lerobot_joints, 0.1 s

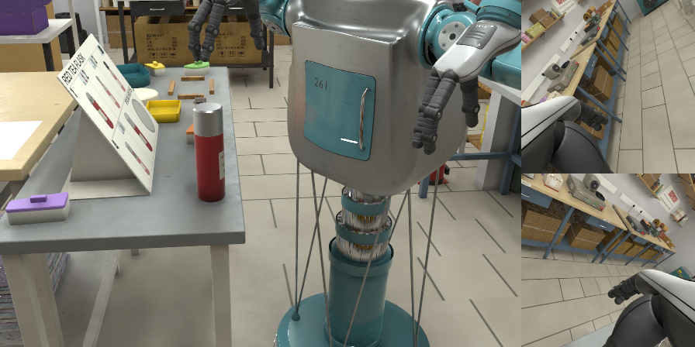R joints 143 4 -100 88 -82 80 -97, 470 54 345, 0 0 -100, 100 0 0, 96, tips 15 -12 123, 21 106 124, 4 106 125. L joints 28 81 22 124 85 -98 31, 394 408 288, 0 0 -100, -100 0 0, 96, tips 15 12 123, 21 -106 124, 4 -106 125. Torso joints 280. Base. Camera 1007 736 537, -59 -68 -43, -75 66 0
{"right_j1.pos": 143.2, "right_j2.pos": 3.6, "right_j3.pos": -100.4, "right_j4.pos": 88.3, "right_j5.pos": -81.9, "right_j6.pos": 80.5, "right_j7.pos": -96.6, "right_grip.pos": 100, "right_thumb_x.pos": 15.0, "right_thumb_y.pos": -12.0, "right_thumb_z.pos": 123.1, "right_index_x.pos": 21.2, "right_index_y.pos": 105.6, "right_index_z.pos": 124.3, "right_middle_x.pos": 4.0, "right_middle_y.pos": 106.3, "right_middle_z.pos": 125.3, "left_j1.pos": 28.0, "left_j2.pos": 80.6, "left_j3.pos": 21.6, "left_j4.pos": 124.3, "left_j5.pos": 84.8, "left_j6.pos": -98.2, "left_j7.pos": 30.8, "left_grip.pos": 100, "left_thumb_x.pos": 15.1, "left_thumb_y.pos": 12.0, "left_thumb_z.pos": 123.1, "left_index_x.pos": 21.2, "left_index_y.pos": -105.6, "left_index_z.pos": 124.2, "left_middle_x.pos": 4.1, "left_middle_y.pos": -106.2, "left_middle_z.pos": 125.3, "t1.pos": 280.2, "forward.pos": 0.0, "left.pos": 0.0, "turn_left.pos": 0.0}

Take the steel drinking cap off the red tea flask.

{"right_j1.pos": 149.9, "right_j2.pos": 1.9, "right_j3.pos": -108.5, "right_j4.pos": 88.0, "right_j5.pos": -73.8, "right_j6.pos": 73.0, "right_j7.pos": -98.6, "right_grip.pos": 100, "right_thumb_x.pos": 15.0, "right_thumb_y.pos": -10.5, "right_thumb_z.pos": 123.6, "right_index_x.pos": 21.2, "right_index_y.pos": 104.1, "right_index_z.pos": 124.8, "right_middle_x.pos": 4.0, "right_middle_y.pos": 104.8, "right_middle_z.pos": 125.3, "left_j1.pos": 28.1, "left_j2.pos": 81.0, "left_j3.pos": 21.2, "left_j4.pos": 124.4, "left_j5.pos": 84.8, "left_j6.pos": -97.8, "left_j7.pos": 31.1, "left_grip.pos": 100, "left_thumb_x.pos": 15.1, "left_thumb_y.pos": 10.4, "left_thumb_z.pos": 123.6, "left_index_x.pos": 21.2, "left_index_y.pos": -104.1, "left_index_z.pos": 124.8, "left_middle_x.pos": 4.1, "left_middle_y.pos": -104.7, "left_middle_z.pos": 125.3, "t1.pos": 280.1, "forward.pos": 0.0, "left.pos": 0.0, "turn_left.pos": 0.0}
